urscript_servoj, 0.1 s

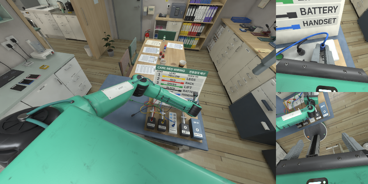R joints 145 51 -113 114 -51 97 -122, 437 -247 588, 0 0 -100, 0 -100 0, 110. L joints 68 -9 -107 67 23 -65 94, 649 -193 90, 71 -10 -69, -15 -99 -1, 12. Torso joints 832. Base. Head 24 52. Camera 123 28 746, 56 25 -79, 41 -91 0
servoj([2.5392, 0.8849, -1.9696, 1.9838, -0.8888, 1.6980, -2.1214]) # right
rq_move(0) # right
servoj([1.1796, -0.1542, -1.8633, 1.1695, 0.4100, -1.1321, 1.6328]) # left
rq_move(227) # left
set_torso([0.832])
set_base([0.000, 0.000, 0.0000])
set_head([0.4200, 0.9073])

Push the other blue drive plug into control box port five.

servoj([2.5381, 0.8844, -1.9701, 1.9810, -0.8894, 1.6987, -2.1236]) # right
servoj([1.1725, -0.1579, -1.8648, 1.1561, 0.4100, -1.1232, 1.6301]) # left
rq_move(255) # left
set_base([0.000, 0.000, -0.0001])
set_head([0.4180, 0.9073])
